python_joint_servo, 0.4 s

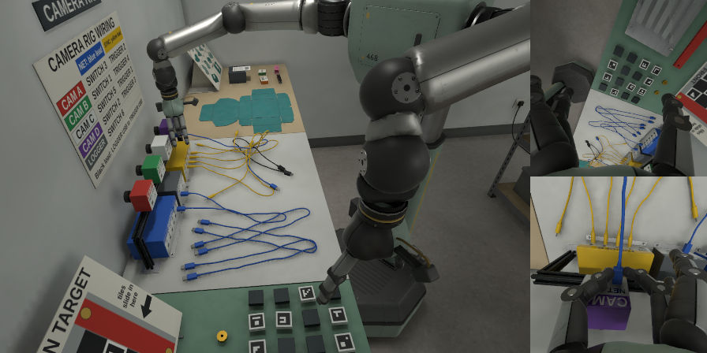R joints 84 69 -98 59 -78 6 20, 485 -632 178, -1 2 -100, 48 88 1, 10, tips 0 -15 144, 23 78 145, 0 13 146, -23 78 145. L joints 117 27 -130 72 -71 30 -68, 644 280 335, 1 0 -100, 94 -33 1, 126, tips 0 76 145, 23 -102 129, 0 -74 147, -23 -102 129. Torso joints 814. Base. Camera 948 408 791, -51 -60 -62, -73 68 -5
right.servo_j([1.473, 1.206, -1.719, 1.035, -1.354, 0.110, 0.343])
right.gripper.move(0.010)
right.move_thumb(0.000, -0.015, 0.144)
right.move_index(0.023, 0.078, 0.145)
right.move_middle(0.000, 0.013, 0.146)
right.move_ring(-0.023, 0.078, 0.145)
left.servo_j([2.038, 0.475, -2.266, 1.253, -1.243, 0.531, -1.181])
left.gripper.move(0.126)
left.move_thumb(0.000, 0.076, 0.145)
left.move_index(0.023, -0.102, 0.129)
left.move_middle(0.000, -0.074, 0.147)
left.move_ring(-0.023, -0.102, 0.129)
torso.move(0.814)
base.move(0.000, 0.000, 0.000)

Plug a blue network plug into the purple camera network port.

right.servo_j([1.470, 1.221, -1.711, 1.066, -1.343, 0.102, 0.355])
right.gripper.move(0.011)
right.move_thumb(0.000, -0.016, 0.144)
right.move_middle(0.000, 0.014, 0.146)
right.move_ring(-0.023, 0.079, 0.145)
left.servo_j([2.039, 0.476, -2.266, 1.255, -1.243, 0.530, -1.180])
left.move_index(0.023, -0.102, 0.130)
left.move_ring(-0.023, -0.102, 0.130)
